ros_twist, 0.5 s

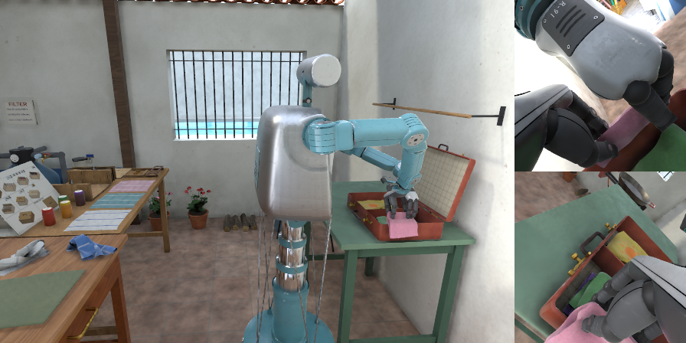R 446 8 121, 0 -15 -99, 0 99 -15, 6, tips 15 28 125, 22 47 125, 6 49 126. L 525 -4 120, 0 -14 -99, 0 99 -14, 5, tips 15 -31 125, 21 -51 126, 5 -51 126. Base. Camera -255 -1202 682, 8 96 -27, 100 -8 0

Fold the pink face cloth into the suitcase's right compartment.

right_twist: {linear: {x: 0.000, y: 0.092, z: -0.029}, angular: {x: -0.11, y: 0.00, z: 0.00}}
right_gripper: {position: 0.000}
right_thumb: {thumb_x: 0.000, thumb_y: 0.000, thumb_z: 0.000}
right_index: {index_x: 0.000, index_y: 0.000, index_z: 0.000}
right_middle: {middle_x: 0.000, middle_y: 0.000, middle_z: 0.000}
left_twist: {linear: {x: -0.001, y: 0.093, z: -0.028}, angular: {x: -0.12, y: 0.00, z: 0.00}}
left_gripper: {position: 0.000}
left_thumb: {thumb_x: 0.000, thumb_y: 0.000, thumb_z: 0.000}
left_index: {index_x: 0.000, index_y: 0.000, index_z: 0.000}
left_middle: {middle_x: 0.000, middle_y: 0.000, middle_z: 0.000}
cmd_vel: {linear: {x: 0.000, y: 0.000}, angular: {z: 0.000}}
